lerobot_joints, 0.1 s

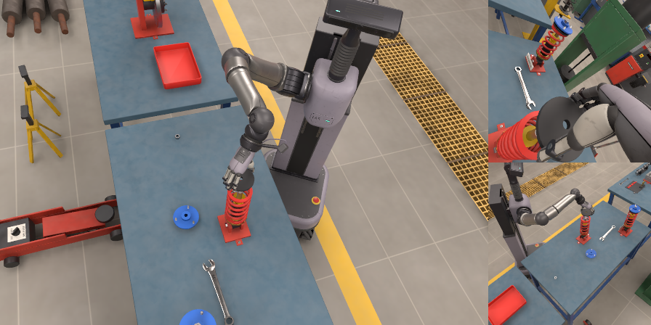R joints 143 45 54 89 95 75 -116, 560 -214 356, 3 10 -100, 90 -43 -2, 76, tips 13 -8 104, 17 80 106, 3 83 105, -11 79 102. Torso joints 668. Base. Camera 1149 -145 1349, -55 -7 -83, -26 96 9
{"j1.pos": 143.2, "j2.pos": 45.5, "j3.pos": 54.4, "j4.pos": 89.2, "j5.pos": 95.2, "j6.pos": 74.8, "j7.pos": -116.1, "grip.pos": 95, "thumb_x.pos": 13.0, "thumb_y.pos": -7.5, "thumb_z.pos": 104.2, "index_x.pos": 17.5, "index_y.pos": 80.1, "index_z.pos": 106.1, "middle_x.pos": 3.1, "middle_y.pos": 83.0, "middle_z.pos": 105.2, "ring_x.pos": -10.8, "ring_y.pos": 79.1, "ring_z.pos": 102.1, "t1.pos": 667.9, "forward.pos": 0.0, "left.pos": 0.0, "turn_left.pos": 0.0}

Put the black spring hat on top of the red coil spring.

{"j1.pos": 142.3, "j2.pos": 45.3, "j3.pos": 53.9, "j4.pos": 90.7, "j5.pos": 94.4, "j6.pos": 73.8, "j7.pos": -114.4, "grip.pos": 77, "thumb_x.pos": 12.8, "thumb_y.pos": 17.5, "thumb_z.pos": 107.2, "index_x.pos": 17.9, "index_y.pos": 68.4, "index_z.pos": 107.2, "middle_x.pos": 3.9, "middle_y.pos": 71.4, "middle_z.pos": 105.2, "ring_x.pos": -10.4, "ring_y.pos": 75.5, "ring_z.pos": 102.2, "t1.pos": 668.0, "forward.pos": -0.1, "left.pos": -0.2, "turn_left.pos": 0.0}
